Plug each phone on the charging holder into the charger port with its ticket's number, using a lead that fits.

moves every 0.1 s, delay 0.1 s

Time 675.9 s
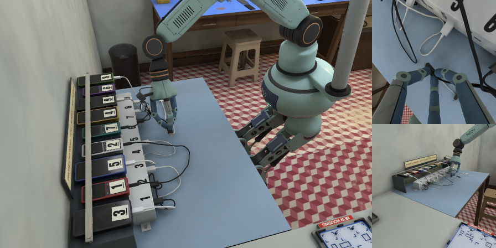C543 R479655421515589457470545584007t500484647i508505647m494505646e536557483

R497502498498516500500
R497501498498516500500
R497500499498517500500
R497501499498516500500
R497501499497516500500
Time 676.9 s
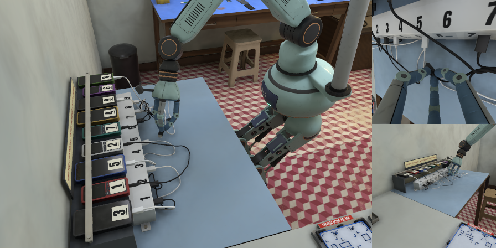C543 R475656419489585449517552583007t500484647i508505647m494505646e542549485

hold
hold
R500501499
hold
R500500499
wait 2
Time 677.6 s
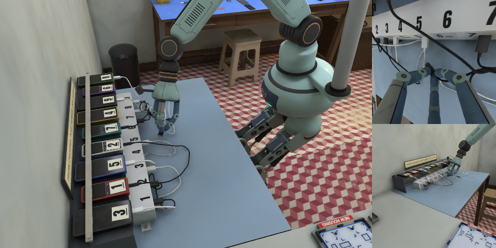C543 R475656418489585449517552584007t500484647i508505647m494505646e542550485

hold
R501500499
R501500498 B500499500
R501500497 B500497500
R501500496 B500495500
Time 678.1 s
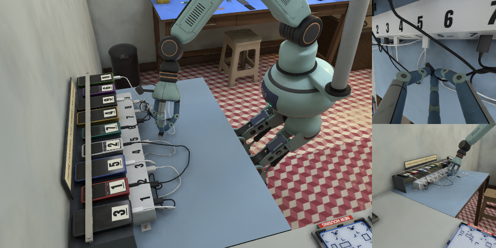C543 R475656418489585449517552584007t500484647i508505647m494505646e542549485

R502500494 B500493500
R502500492 B500491500
R502500491 B500490500
R503500490 B500489500
R503500489 B501488500
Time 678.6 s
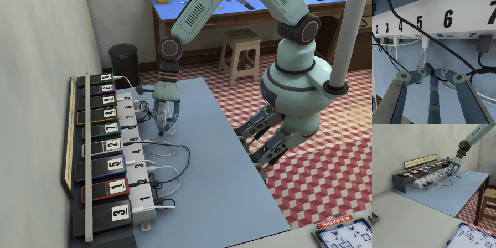C543 R475656418490585449517552584007t500484647i508505647m494505646e541550487

R503500487 B501487500
R503500486 B500486500
R505500486 B500485500
R505500486 B500484500
R504500485 B500484500
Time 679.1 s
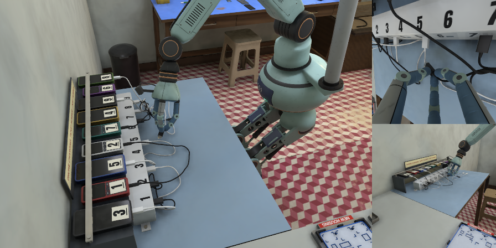C543 R475656418489585449517552584007t500484647i508505647m494505646e540551490

R504500484 B501483499
R505499484 B501483499
R504500484 B500483500
R504500485 B500484500
R505500485 B500485500
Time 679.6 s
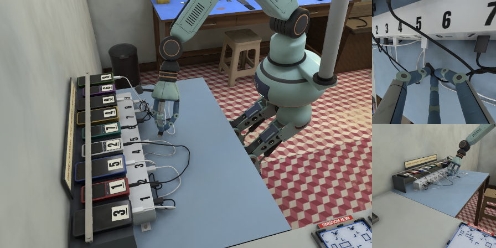C543 R475656419489585449517552584007t500484647i508505647m494505646e538553495

R504500486 B500485500
R503500487 B501486500
R503499487 B501487500
R503500488 B500488500
R503500489 B500488500
